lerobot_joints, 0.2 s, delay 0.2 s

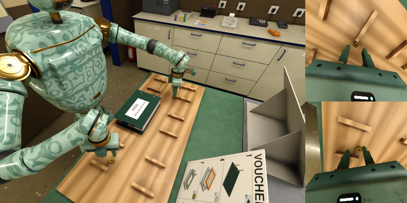R joints 55 48 -45 114 123 -141 -14, 445 -262 57, -1 0 -100, 87 50 -1, 37. L joints 74 31 -60 82 112 -128 109, 562 205 58, 0 0 -100, 33 -94 0, 37. Torso joints 300. Base. Camera 702 -408 609, -29 63 -72, 90 43 2
{"right_j1.pos": 55.4, "right_j2.pos": 47.8, "right_j3.pos": -44.8, "right_j4.pos": 113.9, "right_j5.pos": 123.2, "right_j6.pos": -141.4, "right_j7.pos": -13.7, "right_grip.pos": 34, "left_j1.pos": 74.2, "left_j2.pos": 30.9, "left_j3.pos": -60.2, "left_j4.pos": 82.3, "left_j5.pos": 112.4, "left_j6.pos": -128.3, "left_j7.pos": 108.7, "left_grip.pos": 33, "t1.pos": 300.2, "forward.pos": 0.0, "left.pos": 0.0, "turn_left.pos": 0.0}

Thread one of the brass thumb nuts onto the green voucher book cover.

{"right_j1.pos": 56.1, "right_j2.pos": 46.8, "right_j3.pos": -44.2, "right_j4.pos": 110.5, "right_j5.pos": 121.7, "right_j6.pos": -141.1, "right_j7.pos": -14.7, "right_grip.pos": 34, "left_j1.pos": 74.2, "left_j2.pos": 30.9, "left_j3.pos": -60.2, "left_j4.pos": 82.3, "left_j5.pos": 112.4, "left_j6.pos": -128.3, "left_j7.pos": 108.7, "left_grip.pos": 33, "t1.pos": 300.2, "forward.pos": 0.0, "left.pos": -0.1, "turn_left.pos": 0.0}
